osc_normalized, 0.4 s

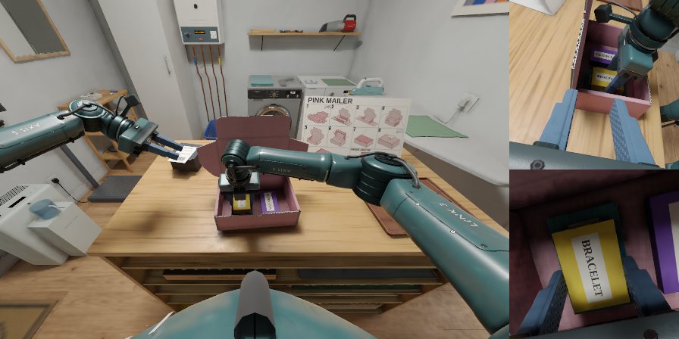R 478 44 45, 17 1 -99, 7 -100 1, 54. L 524 227 209, 4 -85 -52, -100 -5 0, 34. Base. Head 0 40. Camera 114 0 484, 77 0 -64, 0 -100 0

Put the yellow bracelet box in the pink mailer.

[-0.001, 0.003, -0.003, -0.001, -0.005, 0.001, -0.28, 0.000, 0.000, 0.000, 0.000, 0.000, 0.000, 0.39, 0.000, 0.000, 0.000, 0.000, 0.000]
